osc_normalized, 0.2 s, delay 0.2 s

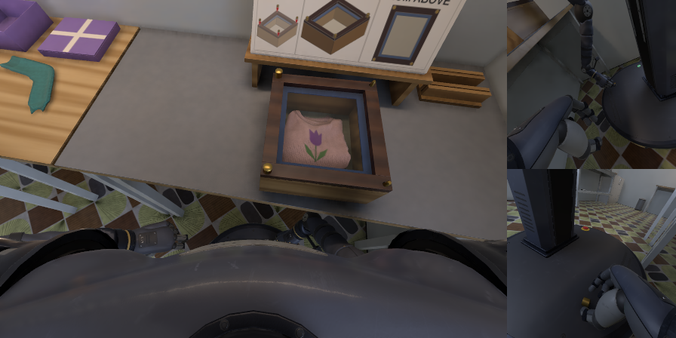R 126 -133 289, -42 -7 -91, -19 98 1, 18, tips 15 23 124, 15 70 125, 6 43 75, -10 40 66, -22 39 59. L 144 236 598, 0 0 -100, -26 97 0, 28, tips 15 -25 125, 23 -68 126, 6 -69 126, -10 -40 66, -21 -39 60. Base. Head 0 66. Camera 110 0 1227, 41 0 -91, 0 -100 0

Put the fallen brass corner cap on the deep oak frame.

[-0.009, 0.000, -0.017, 0.000, 0.001, 0.015, 0.62, 0.000, 0.000, 0.000, 0.000, 0.000, 0.000, 0.000, 0.000, 0.000, 0.000, 0.000, 0.000, 0.000, 0.000, 0.000, 0.000, 0.000, 0.000, 0.000, 0.000, 0.000, 0.42, 0.000, 0.000, 0.000, 0.000, 0.000, 0.000, 0.000, 0.000, 0.000, 0.000, 0.000, 0.000, 0.000, 0.000, 0.000, 0.000, 0.000, 0.000, 0.000, 0.000]
